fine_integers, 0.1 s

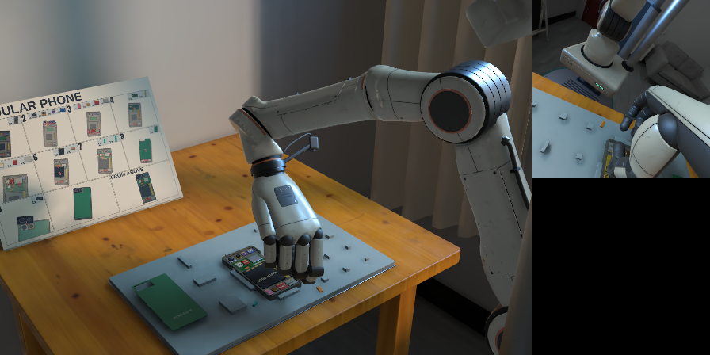R 417 225 795, 1 0 -100, -100 -4 -1, 12, tips 24 41 154, 25 88 156, 9 62 105, -14 58 93, -30 56 84. Camera -494 671 1511, 82 -35 -45, -39 -92 0
41680,22515,79453,-22551,21767,-13,1212,2400,4143,15422,2537,8798,15614,909,6173,10488,-1431,5752,9308,-3037,5590,8386

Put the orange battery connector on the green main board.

40073,20478,79482,-21651,22683,27,631,2397,4672,15483,2511,8561,15647,811,6174,10535,-1432,5656,9348,-3007,5607,8404
